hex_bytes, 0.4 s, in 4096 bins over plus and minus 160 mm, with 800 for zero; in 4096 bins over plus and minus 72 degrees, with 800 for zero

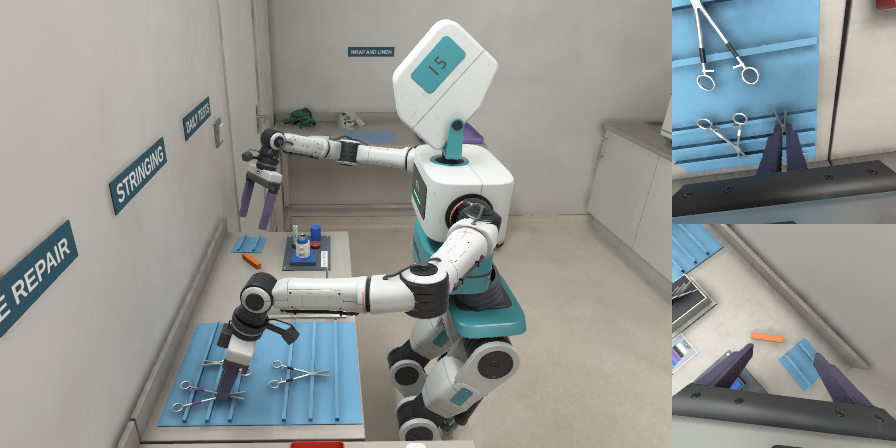R -264 653 1404, -27 93 -23, -63 0 77, 112. L -233 749 766, -35 94 0, 1 0 -100, 8. Base. Camera 778, 0 43 90, 100 0 0

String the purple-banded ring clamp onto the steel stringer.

80080080080080080020D76176C5EA86A801917FFF800800800
